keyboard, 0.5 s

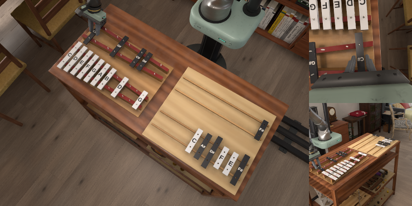R -324 1029 747, -19 94 -29, -83 0 56, 29. Base. Camera 1942, -2 94 33, 100 2 0

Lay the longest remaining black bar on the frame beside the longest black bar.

> d2 r15 s2 x1
